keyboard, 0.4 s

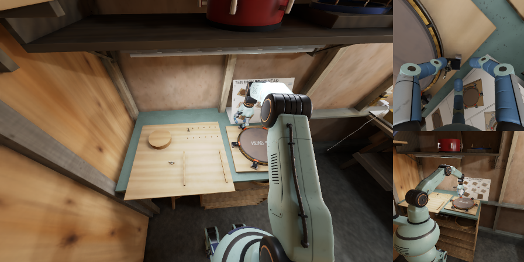R 302 636 607, 0 100 -1, -16 1 99, 45, tips 0 -31 146, 26 15 146, -26 15 147. Base. Head -5 50. Camera 707, 0 77 64, 100 0 0

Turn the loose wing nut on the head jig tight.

> a21 f1 w8 i1 q23
